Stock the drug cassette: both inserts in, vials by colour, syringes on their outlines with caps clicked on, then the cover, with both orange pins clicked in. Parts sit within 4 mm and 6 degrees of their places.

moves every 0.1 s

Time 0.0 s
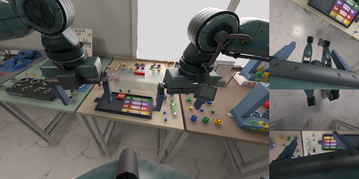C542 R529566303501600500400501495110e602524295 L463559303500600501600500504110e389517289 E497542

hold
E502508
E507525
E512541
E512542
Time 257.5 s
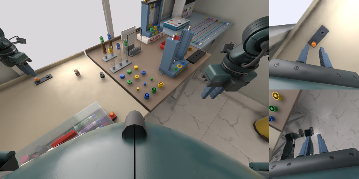C552 R562581306500600500600500502022e625538267 L362600356500600500595500469032e376530283 E500552

L499511500500500500495
L500517500e503503505
L501518501e503506506
L500516501e503505503
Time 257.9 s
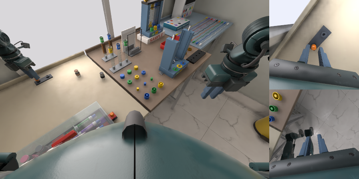C552 R562581306500600500600500502022e625538267 L362607356500600500595500469027e377532285 E500552

L500512500e501506503
L500506500
hold
hold
L500500500500500500473
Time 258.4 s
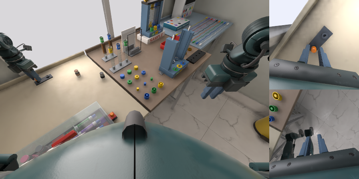C552 R562581306500600500600500502022e625538267 L362610356500600500595500469027e377534285 E500552

hold
hold
hold
hold
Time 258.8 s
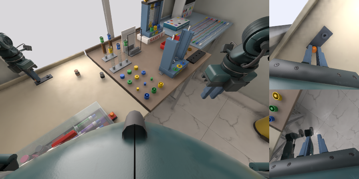C552 R562581306500600500600500502022e625538267 L362610356500600500595500469014e377534285 E500552

hold
hold
hold
L500489499
L504478498500501500500
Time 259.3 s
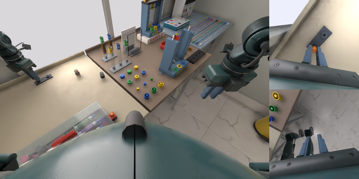C552 R562581306500600500600500502022e625538267 L362608356500600500595500469014e377533285 E500552

L518471492500508500500
L535473485500515500500
L547480479500520500500e486484475
L553488476499522499500
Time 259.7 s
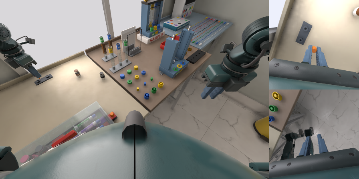C552 R562581306500600499600500502022e625538267 L374597351499600501588501452014e372527276 E500552

L556493475499524499500
L557493475499524499500
L557493475500524499500e497496493
L557492474500524499500e500493498
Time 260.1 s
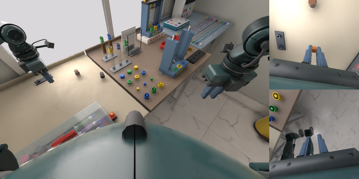C552 R562581306500600500600500502022e625538267 L401594338500600501563501423014e369525271 E500552

L557492474499524500500
L557493475499524500500
L555493476499523499500
L551494477500522499500e510491514
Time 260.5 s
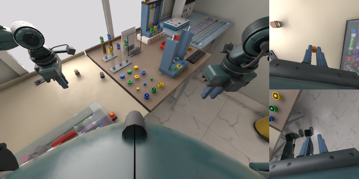C552 R562581306500600499600500502022e625538267 L424591327500600500534500406014e371522274 E500552

L539495482500517499500
L527497488499511500500
L514498494499505499500
hold
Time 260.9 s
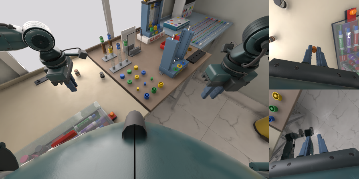C552 R562580306500600500600500502022e625537267 L433589323500600500520500402014e374519278 E500552

hold
L499500501500500500500
hold
B500500505
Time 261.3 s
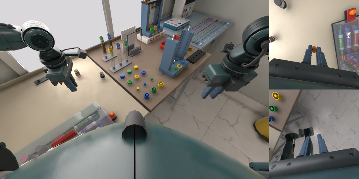C552 R562580306500600500600500502022e625538267 L433589323500600500520500402015e374519278 E500552

B500500514
B500500525
B500500535
B500500544
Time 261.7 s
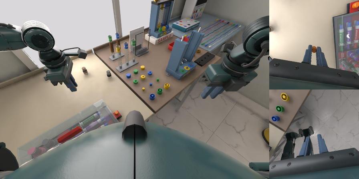C552 R562580306500600500600500502022e625538264 L433589323500600500520500402015e375519280 E500552

B500500553
B500500560
B500500566
B500500573
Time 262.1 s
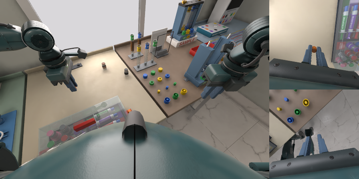C552 R562580306500600499600500502022e625538267 L433589323500600500520500402015e374519278 E500552

B500500577
B500500579
B500500581
B500500583
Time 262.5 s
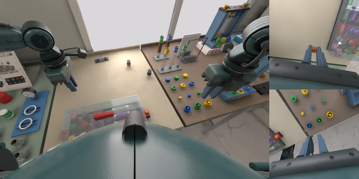C552 R562580306500600499600500502022e626538263 L433589323500600500520500402015e376519281 E500552

B500500583
B500500580
B500500575
B500500571
